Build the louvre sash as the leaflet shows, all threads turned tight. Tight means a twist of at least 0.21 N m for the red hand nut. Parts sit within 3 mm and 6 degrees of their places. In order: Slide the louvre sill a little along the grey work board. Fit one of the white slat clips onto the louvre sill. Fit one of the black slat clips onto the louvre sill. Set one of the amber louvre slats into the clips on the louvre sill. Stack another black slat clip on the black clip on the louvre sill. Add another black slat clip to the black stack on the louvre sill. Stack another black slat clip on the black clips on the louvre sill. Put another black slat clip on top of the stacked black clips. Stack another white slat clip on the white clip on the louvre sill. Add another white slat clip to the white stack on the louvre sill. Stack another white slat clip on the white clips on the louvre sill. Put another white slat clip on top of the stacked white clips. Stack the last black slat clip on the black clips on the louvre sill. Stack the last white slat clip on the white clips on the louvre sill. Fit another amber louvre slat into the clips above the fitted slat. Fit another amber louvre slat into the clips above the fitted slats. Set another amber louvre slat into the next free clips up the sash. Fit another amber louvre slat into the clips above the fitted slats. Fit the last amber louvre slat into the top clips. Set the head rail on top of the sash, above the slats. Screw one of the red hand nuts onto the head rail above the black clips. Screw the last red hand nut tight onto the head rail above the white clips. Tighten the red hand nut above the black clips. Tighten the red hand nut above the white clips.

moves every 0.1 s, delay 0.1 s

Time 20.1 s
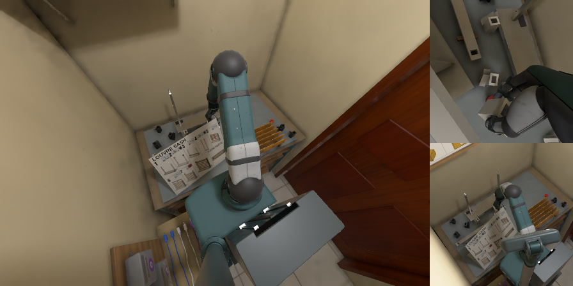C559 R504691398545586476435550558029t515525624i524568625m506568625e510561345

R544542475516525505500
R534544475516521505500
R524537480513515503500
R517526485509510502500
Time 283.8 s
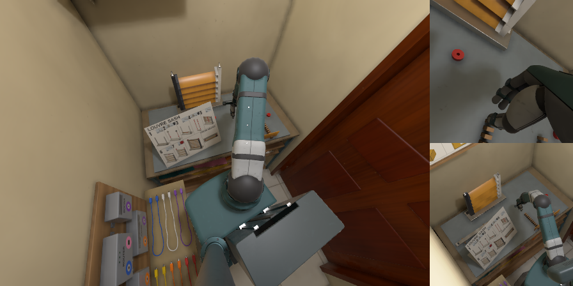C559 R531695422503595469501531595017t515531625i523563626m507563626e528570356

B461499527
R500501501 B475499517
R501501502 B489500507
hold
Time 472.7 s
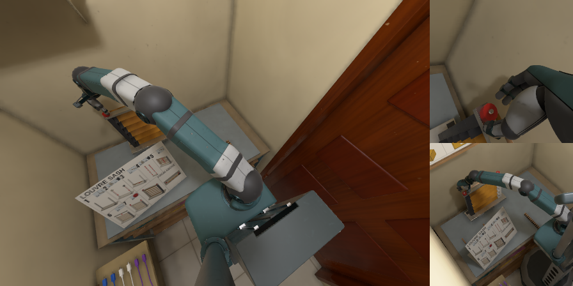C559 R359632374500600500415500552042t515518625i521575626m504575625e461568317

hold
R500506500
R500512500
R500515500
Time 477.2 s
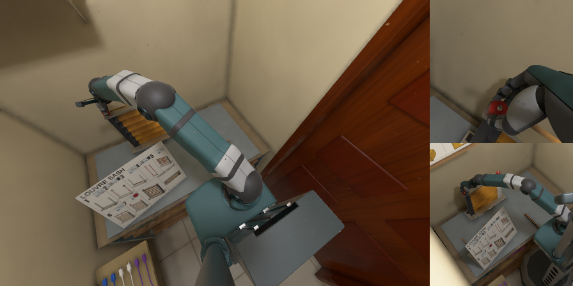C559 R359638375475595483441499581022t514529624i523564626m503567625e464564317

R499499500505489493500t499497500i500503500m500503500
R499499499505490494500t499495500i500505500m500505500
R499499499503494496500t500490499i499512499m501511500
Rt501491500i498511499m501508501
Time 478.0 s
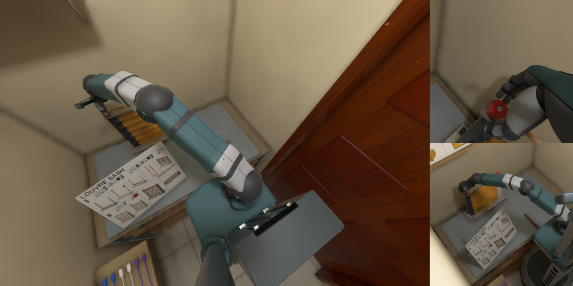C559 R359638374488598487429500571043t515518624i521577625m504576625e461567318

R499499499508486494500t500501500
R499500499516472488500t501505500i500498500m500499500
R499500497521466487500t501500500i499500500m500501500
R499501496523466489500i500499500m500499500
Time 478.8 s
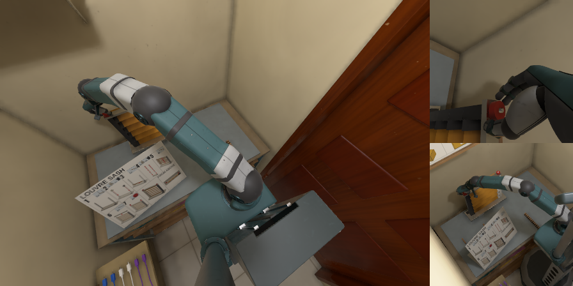C559 R359638374503594535400500509036t515522624i521572625m504573625e461566315

Rt500502500i500498500m500499500
Rt501511497i499493498m500499499
R501500500499501500500t502524492i499486495m500495497
R501500501498502501500t503531487i499480492m500491496
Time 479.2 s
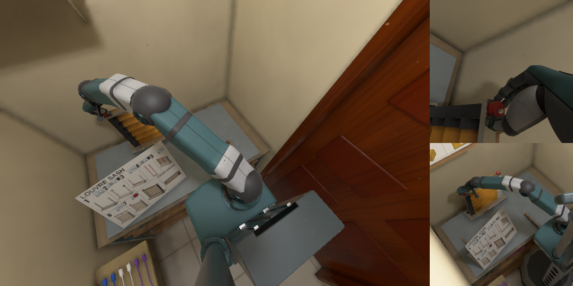C559 R359638374502593538400500505026t516527624i521567626m504568625e461565314

R500500502492509501500t503529488
R500499504486516502500t503531488i499477492m501489497
R500499505484521503500i499478492
R501499506484522504500t506532487m501489497
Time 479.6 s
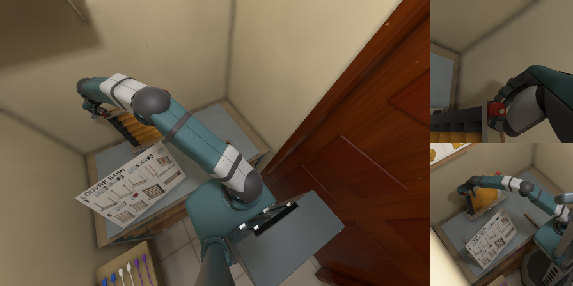C559 R359638374505597524402500521023t512528624i521565625m504567624e460567315

R502499506484522506500t508533487i499481493
R503499506486521506500
R503499505491514504500t512533487
R502499504
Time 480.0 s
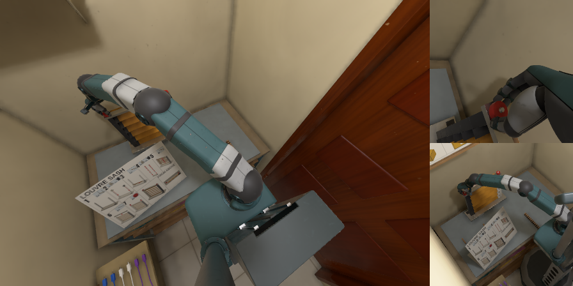C559 R359638374501600503412500548022t508528623i522564625m504567625e460569317

Rt515532487
hold
R502499503499502501500t516533487i498481493
R503499504496507503500
R503499504492513505500t517533486
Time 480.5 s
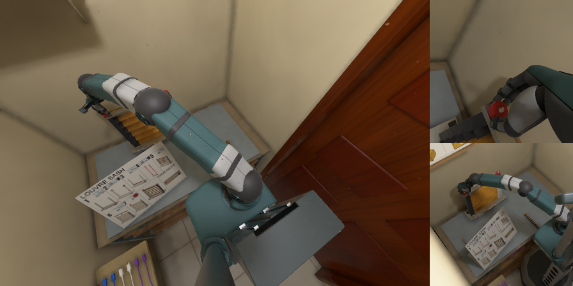C559 R359638374500600501414500551022t508528623i522564625m505567625e460569317

R504499505490517507500
R504500505490518508500t519533486
R505500505491518509500
R506500506491517509500t511530487m500487495
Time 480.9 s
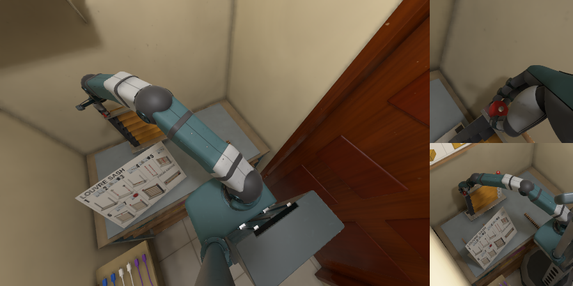C559 R359638374491599490426500567020t515530624i522563625m505568625e461568318

R506500505494511506500
Rt501523490i498482492m500486494
R507499505t496518492i498484493m500486495
hold
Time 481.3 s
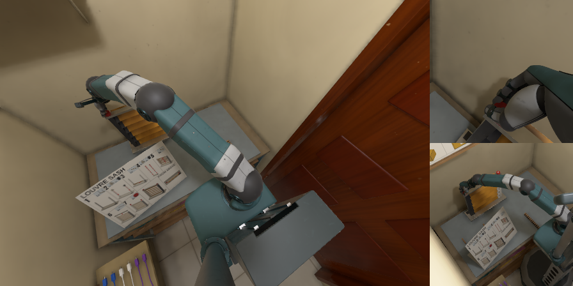C559 R359638375480597485437499577011t527538621i522560624m504567624e464565317

Rt496515494i499488495m500492498
R506499504501498498500t498506498i500496499m500497500
R504498502502495497500t501499500i501501500m500501500
R503498502503493495500t500497500i500503500m500503500
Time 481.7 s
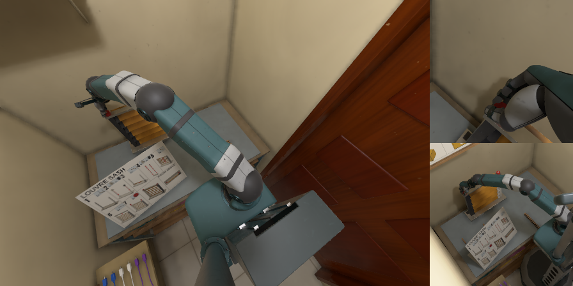C559 R359638375481597485436499577012t526537622i522561625m504567624e463566318

R502499502504492495500t500496500i500504500m500505500
R502500501505491495500t492485502i499512500m500511500
R502500500505491495500t489481502i499513500m500507501
R501500500503493496500t487480502i498512500m500502501
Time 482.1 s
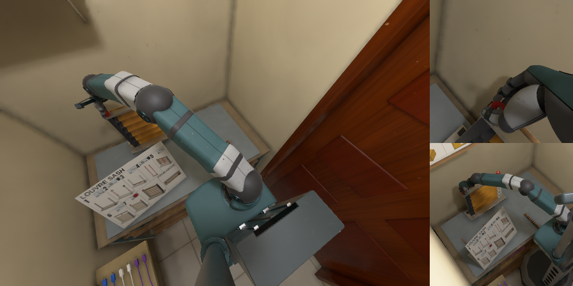C559 R359638375489599489428500569024t528531622i522567625m504573625e461567318

Rt490490500i499503500
R499500498t496500500
Rt499504500
R500500500i500499500
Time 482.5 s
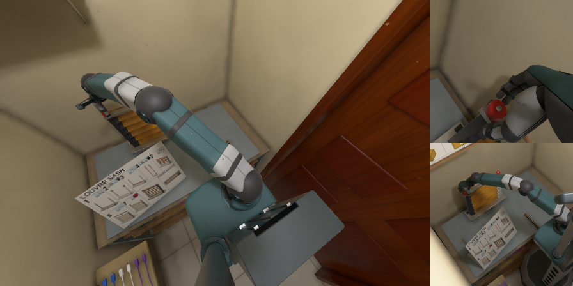C559 R359638375493599491424501565047t514514624i521577625m504575626e461568318

hold
R500500501506490497500t500502500i500499500m500499499
R500500499517473490500t500506499i500496499m500497499
R500500496527460487500t500502500i500499500m500499500
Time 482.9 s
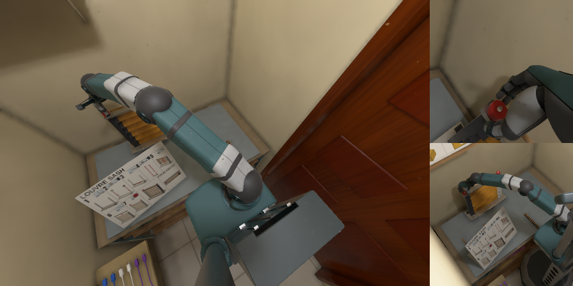C559 R359638375495600494421500561042t515518624i521576625m504575625e461569318

R499501494532456488500t500499500m500501500
R500500495527465492500t500509501i500491501m500490501
R501500497515482496500t500510500i500489500m500488500
Rt500511500i500488500
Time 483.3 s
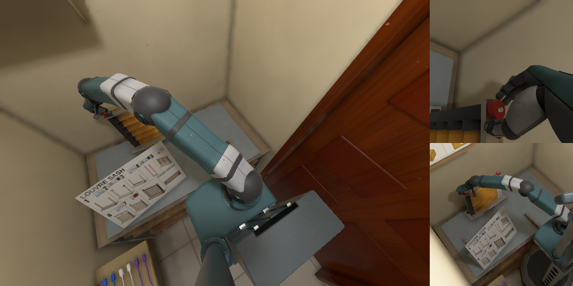C559 R359638375503594533401500511037t515521624i521573625m504573625e461566315

Rt500502499i500498499m500500499
Rt501514496i500491497m500498498
Rt503526490i499484494m501494496
R500500501496505501500t503530488i499479493m501490496
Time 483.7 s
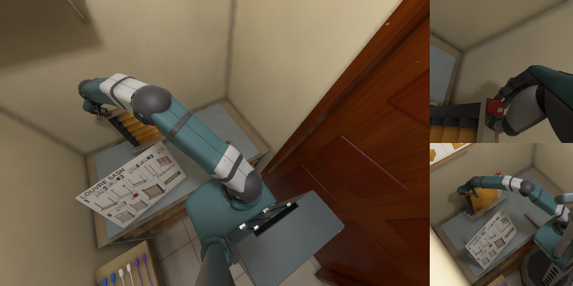C559 R359638375503593537400500506025t515528624i521568625m504566625e461565315

R500500502489512502500t502525491i499481494
R500499504485518503500t502521493i500483495m500492497
R500499505483521503500t504525491i499482494m500491497
R502500505484522505500t506528489i499481493m500490497
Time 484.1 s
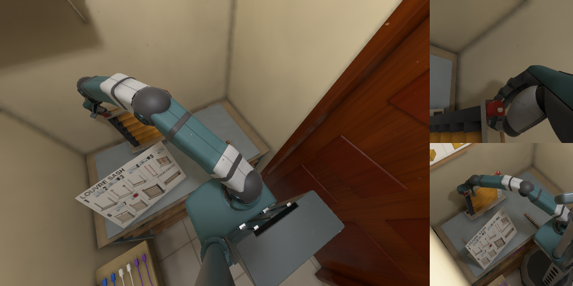C559 R359638375505598522403499524023t512528624i522566625m504565625e460567316

R502500505485523506500t508532487i498479492
R503499505488518505500t511531488
R502499504494510503500t513531488m501490496
hold
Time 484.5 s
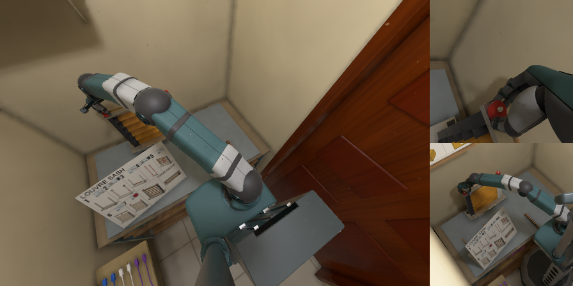C559 R359638375501600502413500550021t508529623i521565625m504565625e460569318

Rt515531487i499481493
hold
R503500503498503501500t516532487
R503500503495509503500
R503500504492514505500t517531487i497480492m499489496
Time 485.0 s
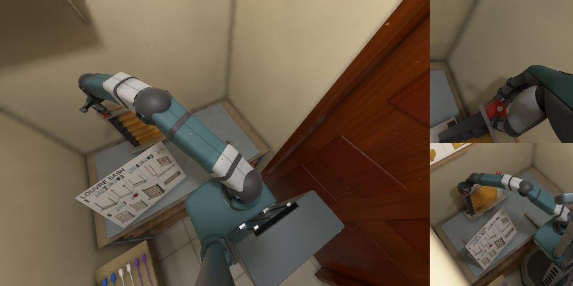C559 R359638375500600501414500551021t508530623i523565625m505565625e460569318

R504500504491515506500
R504500503492515507500
R504501503492515508500t519531487
R505501503493513506500
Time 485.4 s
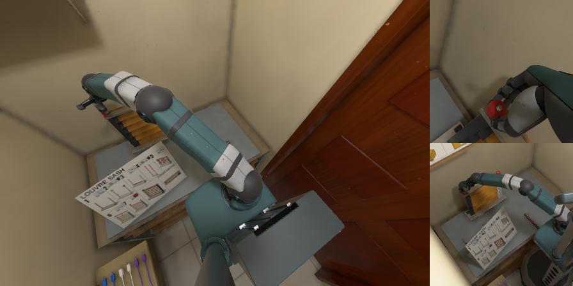C559 R359638375491599491425500567021t507530623i522565625m503566625e462568318

R504501503496507503500
Rt522531487i498478492
hold
hold
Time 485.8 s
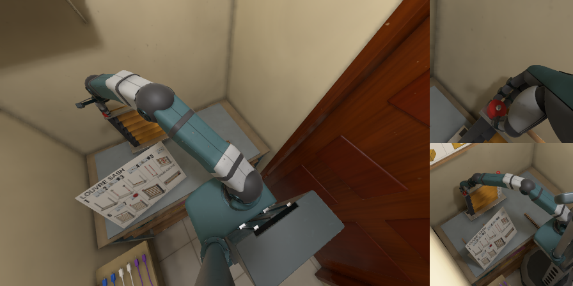C559 R360638375485598486432500574020t508531623i523566625m503565624e462566317

R500500501503495497500t512516495i497488496m501496498
R498500500506489494500t498499500i498499500m500501500
R498500500507487493500t498497500i499501500m500504501
R498500499506489495500t498496500i499503500m500505501
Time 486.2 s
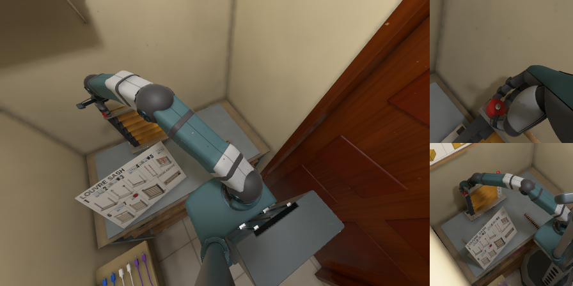C559 R360638375490599490427500568021t509530623i524567626m503565624e461567318

R499500499504494497500t501489500i499509499m500511500
R500499500501497499500t505488500i499510499m501508500
Rt506492501i499505500m501505500
R500500500500500500500i499501500
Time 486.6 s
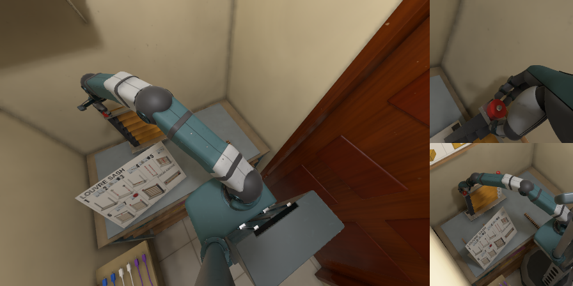C559 R359638375496600495420500560039t509521623i522575625m503574625e461568318

Rt503500501
hold
R500500500502497499500t502502500
R499500498510483494500t501501500i500499500
